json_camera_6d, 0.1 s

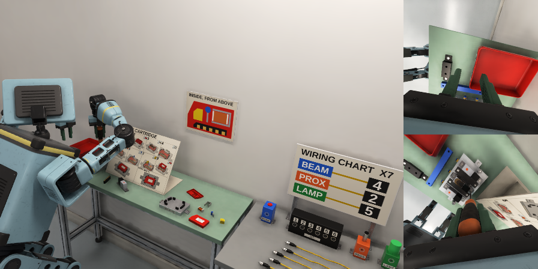R -588 6 1827, -6 91 40, 92 -11 39, 29. L -840 17 1969, -6 92 39, 50 -31 81, 40. Base. Camera 979, 6 -92 -40
{"right": {"position": [-0.588, 0.006, 1.827], "rotation": [-0.398, -0.391, 0.830, 0.915, -0.108, 0.388], "gripper": 0.029}, "left": {"position": [-0.840, 0.017, 1.969], "rotation": [-0.864, -0.246, 0.439, 0.499, -0.309, 0.810], "gripper": 0.040}, "base": [0.000, 0.000, 0.000]}

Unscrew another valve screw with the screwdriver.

{"right": {"position": [-0.590, -0.021, 1.817], "rotation": [-0.148, -0.412, 0.899, 0.987, -0.006, 0.159], "gripper": 0.000}, "left": {"position": [-0.840, 0.017, 1.968], "rotation": [-0.864, -0.245, 0.439, 0.499, -0.310, 0.809], "gripper": 0.040}, "base": [0.000, 0.000, 0.000]}
